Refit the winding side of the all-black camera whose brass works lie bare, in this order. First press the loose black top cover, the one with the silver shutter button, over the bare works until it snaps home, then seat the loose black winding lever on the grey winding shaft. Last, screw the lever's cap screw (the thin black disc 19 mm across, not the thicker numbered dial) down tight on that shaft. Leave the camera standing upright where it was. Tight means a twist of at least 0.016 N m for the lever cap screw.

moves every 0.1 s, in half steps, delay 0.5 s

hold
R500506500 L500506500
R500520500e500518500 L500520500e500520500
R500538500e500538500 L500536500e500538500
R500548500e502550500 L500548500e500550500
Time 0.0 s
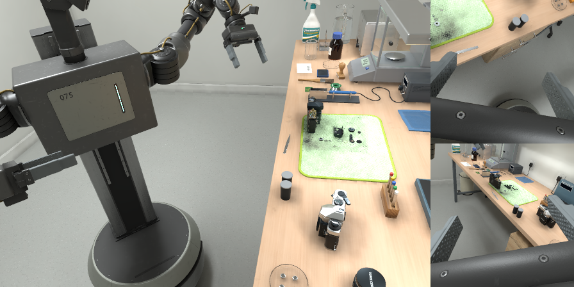C536 R420588368576512564563460433110e314612345 L522600494529573438419483443110e478577589

R500542500e502546500 L500544500e500546500
R500530500e500534500 L500532500e500532500
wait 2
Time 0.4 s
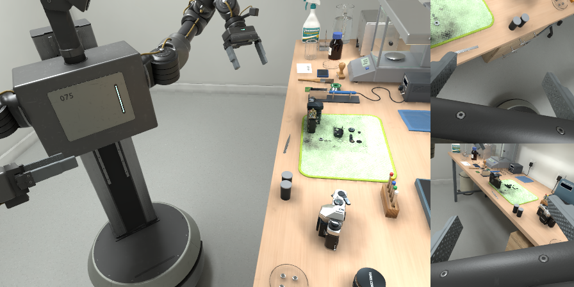C536 R420591368576512564563460433110e314615345 L522604494529573438419483443110e478580589

hold
hold
hold
L518506500502490510460
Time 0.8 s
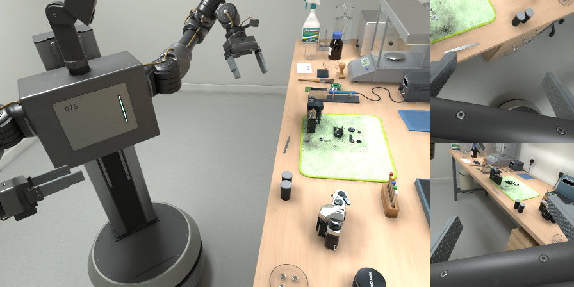C536 R420597368576512564563460433110e314622345 L522610494529573438419483443110e478587589

L542512499504480522460
L570522497507464536460
L586528494507454544460
L594532496509448546467
L596532498511444546500e565426431
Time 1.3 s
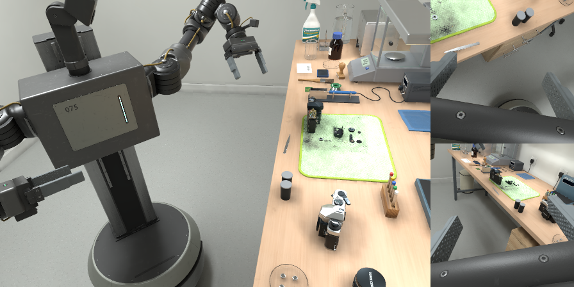C536 R420597368576512564563460433110e314622345 L522610494529573438420483443110e479586589

L596534498513442542500e562426423
L596534498515442540500
L594536496515440536500e570448409
L596538498517438534500e566448401
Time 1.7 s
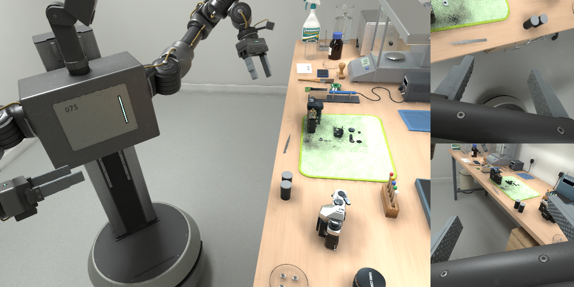C536 R420597368576512564563460433110e314622345 L535614493524582447441469425055e491576580

L596542498519436532500e568456393
L592540496519438528500
L590544496521436526500
L588548498522436524500
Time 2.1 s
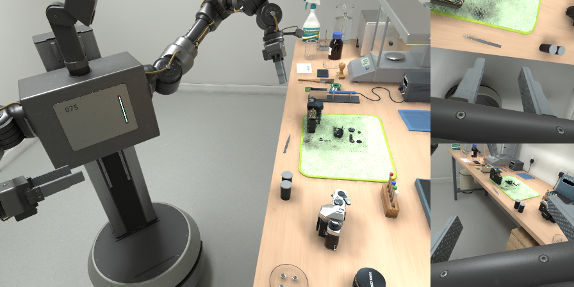C536 R420597368576512564563460433110e314622345 L553620493516591462482465408044e504564565

L586552498522436520500
L584552496522436518500e555508351
L578556496524436514500e551524347
L574560498526436511500e549546339
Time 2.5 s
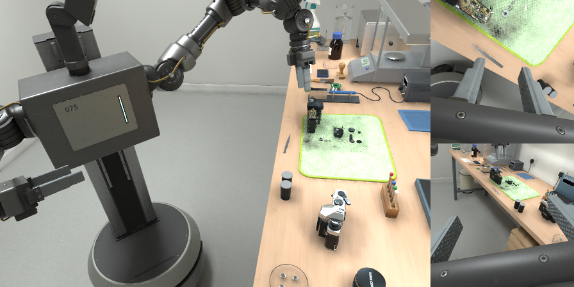C536 R420597368576512564563460433110e314622345 L570628493508597478526477406044e517558544

L566572499528438509500e547576351
L558580501528438507500
L540576499526444503500
L522566500522456502500e521588432
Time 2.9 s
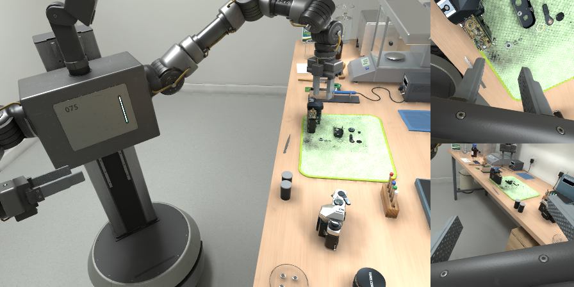C536 R420597368576512564563460433110e314622345 L586638493499600494565496424044e528559516

L508540500514472500500
hold
hold
hold
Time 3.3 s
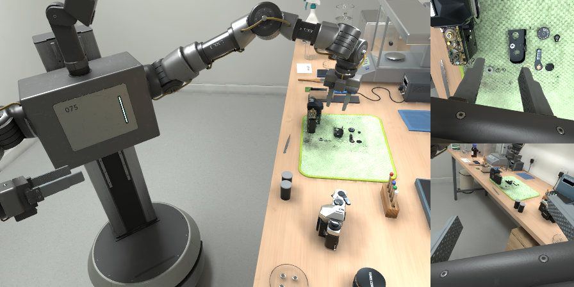C536 R420597368576512564563460433110e314622345 L597650493492599509587511452044e535571495

L500500500
L502510502
L506532510e504512510
L510554516e506518516
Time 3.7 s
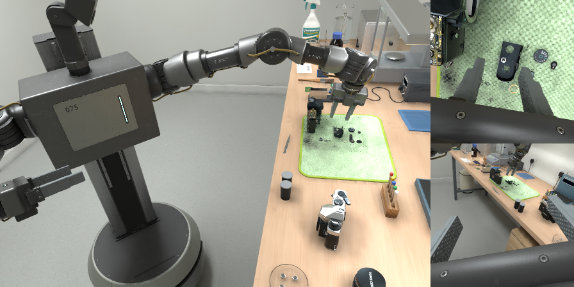C536 R420597368576512564563460433110e314622345 L600659493489598518595516474044e538583486

L510566514e508528516
L508564510e508528512
L504546504e506522508
L500526502e502506506
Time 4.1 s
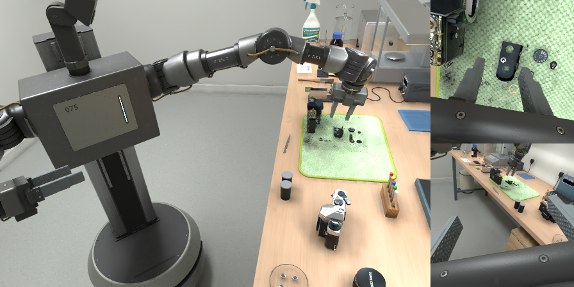C536 R420597368576512564563460433110e314622345 L600660493489598518595516473044e539584486

L500510500
hold
hold
L500500500498500500496
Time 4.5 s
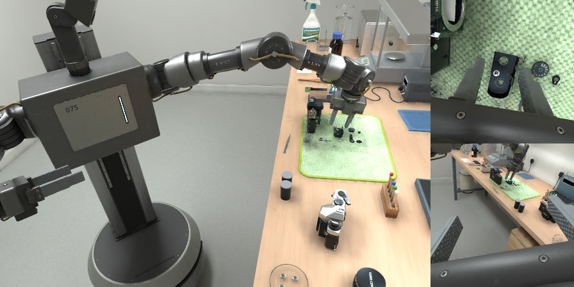C536 R420597368576512564563460433110e314622345 L602670496489598518595516473044e540588488

hold
hold
L500500500500500500496
L500500500500500500496
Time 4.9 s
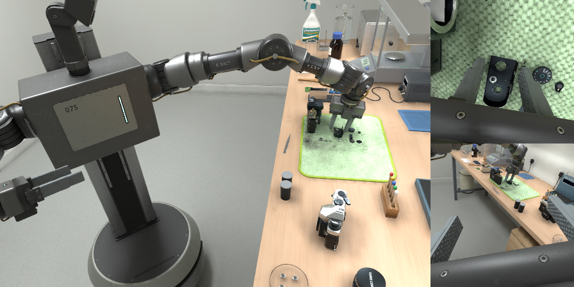C536 R420597368576512564563460433110e314622345 L602673496489598518595516473044e540589489

L500500500500500500496
L500500500500500500496
L500500500500500500496
hold
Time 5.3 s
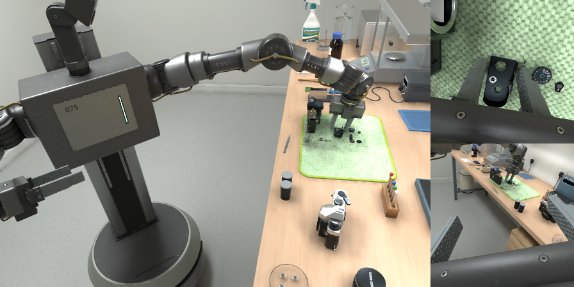C536 R420597368576512564563460433110e314622345 L602673496489598517595515473037e540589489

L500498500500500500496
L500498500500500500496
hold
L500500500500500500505
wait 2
R522506508500502504460 L500486500
R546510517500504508460 L498466498
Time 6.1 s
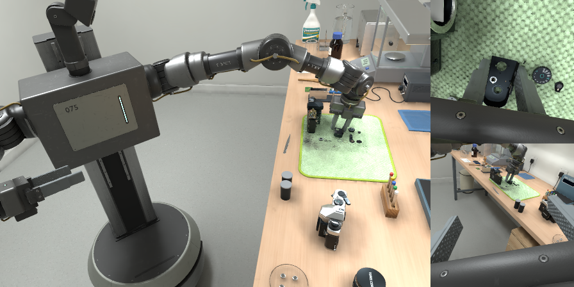C536 R420597368576512564563460433110e314622345 L602673496489598517595516473032e540589489

R579518526502504512460 L492432490496506504500
R597522532502506516460 L484406482492514508500
R609526536502508518461 L471392465488520510500
R609524536502508518500 L459398451486520510500
R609526536502510516500 L447414435486520510500
R609526536502510516500 L436430423486520510500
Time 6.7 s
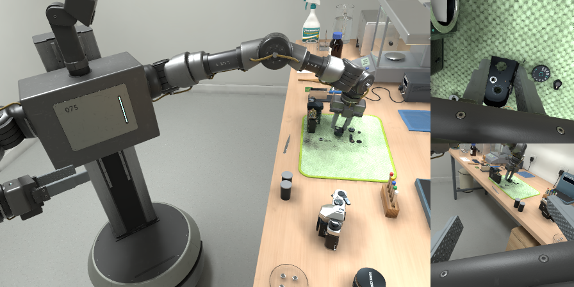C536 R426599370576515563563462432094e320621344 L602670495489598517595515473032e539586489

R611528538502510518500 L430444413486522510500
R611526538502510518500 L426454410486520508500
R611528538502510518500 L424464408484520508500
R611528536502510516500 L422472408484520508500
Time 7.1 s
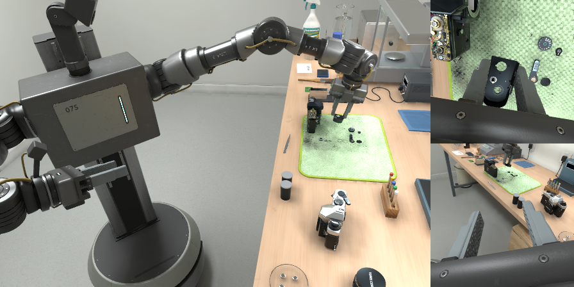C536 R446603377576522561564471429048e339619343 L596651488485598511590518461032e534570488

R611528536502512516500 L422478406484520508500
R609528538502512516500 L422484404484520508500
R607530538502512516500 L424488404484520506500
R607530538502512516500 L422490404484520506500
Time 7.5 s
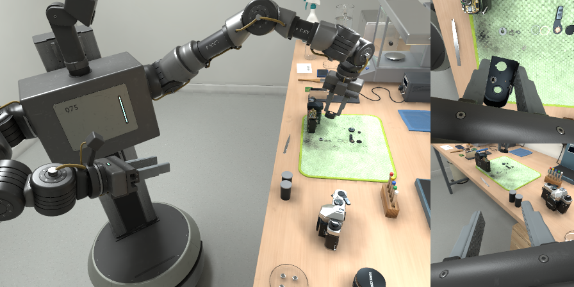C536 R466608384577530557563479425048e359615345 L583640472481598504583519447032e527558487

R609532538502512516500 L422494404482520506500
R609532538502512516500 L422496404482520506500
R607538540502512516500 L422498404482520504500
R601538540502512514500 L422498404482520504500
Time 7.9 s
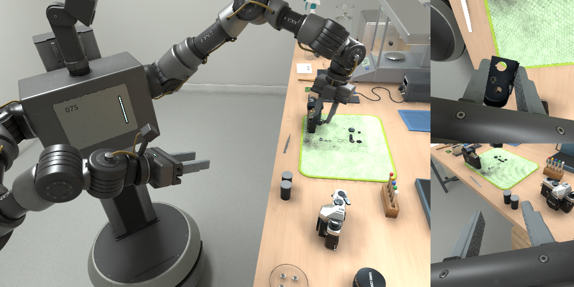C536 R487614391577537552560487421048e378611352 L569637454476597497574516435032e524552488

R585536534502512512500 L420500402482520504500
R565528527502510510500 L424500406482518504500
R536518515 L434500419484516504500
L449500437488512502500
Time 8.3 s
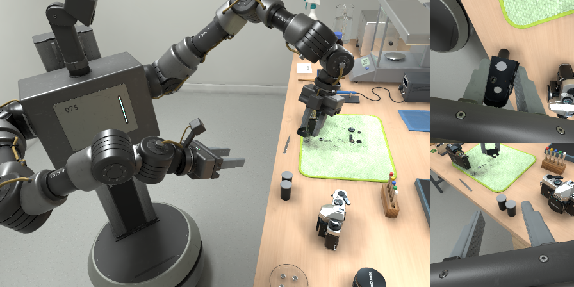C536 R507620399576544548556495417048e397606365 L554635436472596491564511424032e523551488

L471500463492506502500
R498498498 L488500484496502500500
L498500498
hold
